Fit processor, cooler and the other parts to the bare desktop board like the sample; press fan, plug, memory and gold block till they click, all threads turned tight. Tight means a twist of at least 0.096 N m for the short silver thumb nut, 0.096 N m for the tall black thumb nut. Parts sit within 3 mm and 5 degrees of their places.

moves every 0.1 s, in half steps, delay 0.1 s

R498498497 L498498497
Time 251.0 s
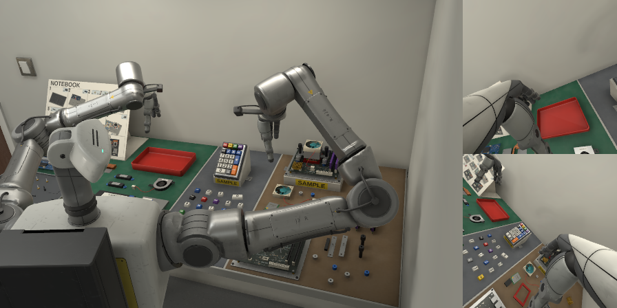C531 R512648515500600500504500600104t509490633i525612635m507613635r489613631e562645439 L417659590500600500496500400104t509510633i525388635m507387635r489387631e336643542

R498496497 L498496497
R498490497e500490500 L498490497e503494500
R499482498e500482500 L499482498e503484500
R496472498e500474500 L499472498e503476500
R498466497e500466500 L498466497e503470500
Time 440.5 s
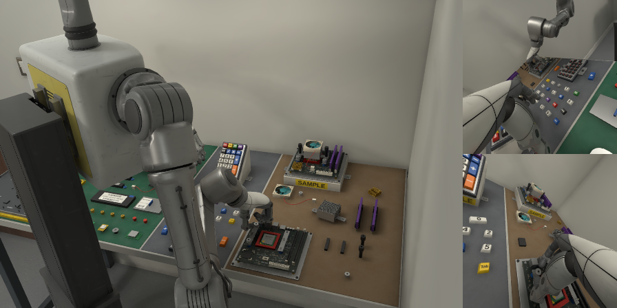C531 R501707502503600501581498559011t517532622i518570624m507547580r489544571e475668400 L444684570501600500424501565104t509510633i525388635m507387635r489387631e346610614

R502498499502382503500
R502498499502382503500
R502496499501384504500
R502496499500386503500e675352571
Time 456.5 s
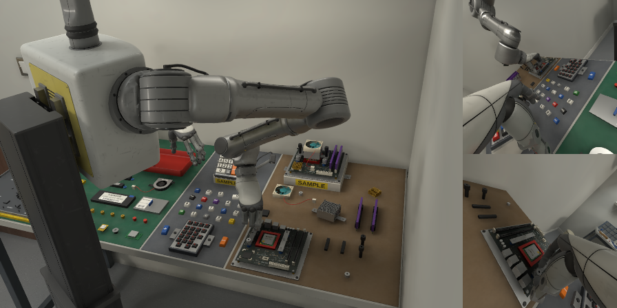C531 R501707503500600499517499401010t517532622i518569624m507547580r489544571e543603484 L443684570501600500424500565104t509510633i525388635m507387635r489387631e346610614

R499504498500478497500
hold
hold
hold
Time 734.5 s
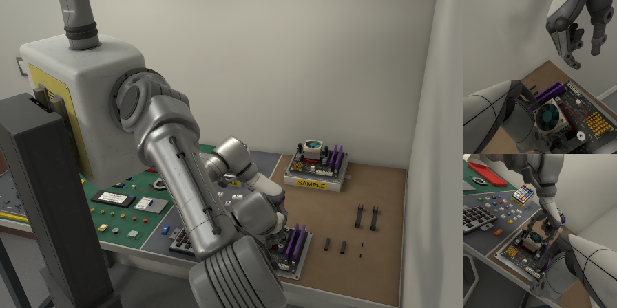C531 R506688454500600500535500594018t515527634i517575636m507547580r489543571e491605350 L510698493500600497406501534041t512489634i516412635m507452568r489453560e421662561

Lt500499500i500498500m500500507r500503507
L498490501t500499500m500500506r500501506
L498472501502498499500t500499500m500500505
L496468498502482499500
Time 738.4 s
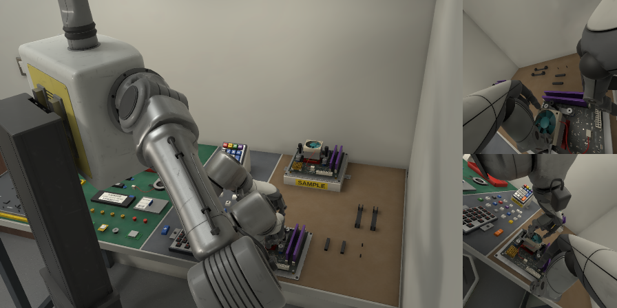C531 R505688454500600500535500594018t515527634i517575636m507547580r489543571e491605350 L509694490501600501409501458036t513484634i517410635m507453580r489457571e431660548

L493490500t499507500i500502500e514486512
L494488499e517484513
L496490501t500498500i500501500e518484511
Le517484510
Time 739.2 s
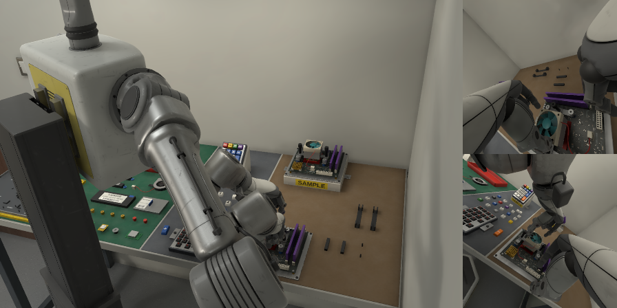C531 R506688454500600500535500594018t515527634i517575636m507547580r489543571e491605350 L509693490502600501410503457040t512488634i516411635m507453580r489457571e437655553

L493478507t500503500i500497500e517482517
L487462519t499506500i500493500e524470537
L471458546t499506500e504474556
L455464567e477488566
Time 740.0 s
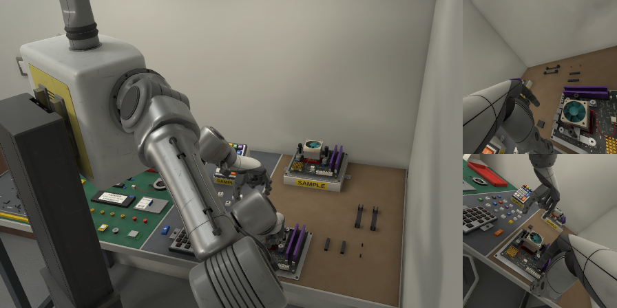C531 R505688455500600500535500594018t515527634i517575636m507547580r489543571e491605350 L498682507502600500410502457050t511494634i516404635m507453580r489457571e432650572

L461476558e463488551
L472482543
L484490522
hold
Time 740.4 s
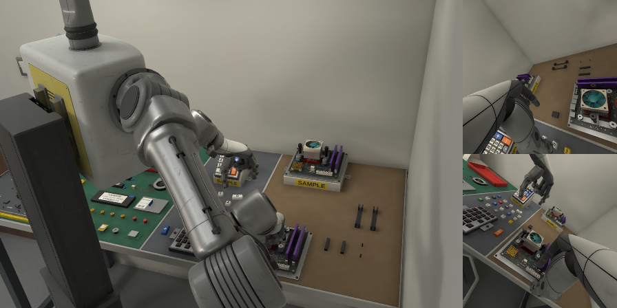C531 R505688455500600500535500594018t515527634i517575636m507547580r489543571e491605350 L491677519501600500410501457050t511494634i516404635m507453580r489457571e424648583

hold
hold
hold
L496498501498500501500
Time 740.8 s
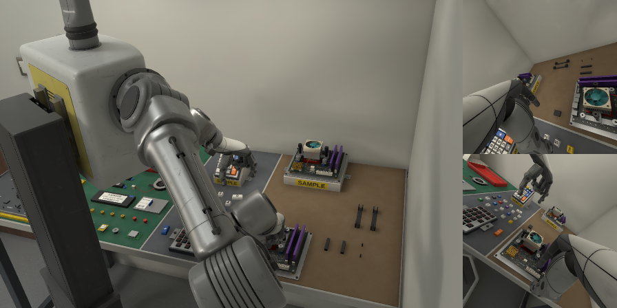C531 R505688454500600500535500594018t515527634i517575636m507547580r489543571e491605350 L490676520501600500410501457050t511494634i516404635m507453580r489457571e423648583

hold
L497498502500500500500
hold
hold
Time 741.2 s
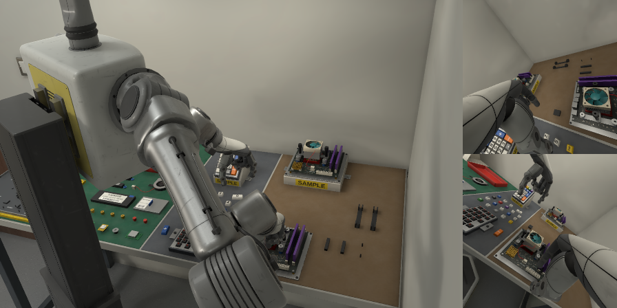C531 R505688455500600500535500594018t515527634i517575636m507547580r489543571e491605350 L490676520500600500410500457050t511494634i516404635m507453580r489457571e423648584

L497500500
hold
hold
L497498500
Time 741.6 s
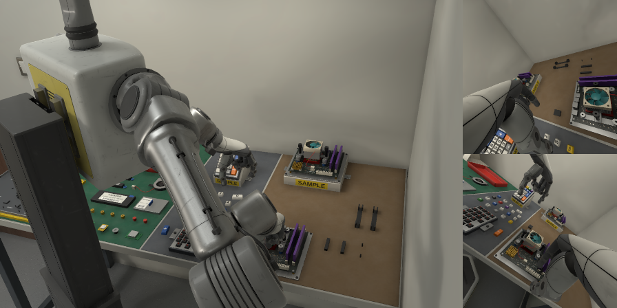C531 R505688454500600500535500594018t515527634i517575636m507547580r489543571e491605350 L490677520500600500410500457050t511494634i516404635m507453580r489457571e423648584

hold
hold
hold
hold
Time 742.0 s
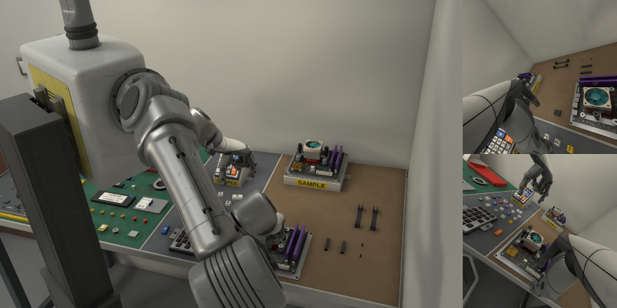C531 R505688454500600500535500594018t515527634i517575636m507547580r489543571e491605350 L490677520500600500410500457050t511494634i516404635m507453580r489457571e423648583

done
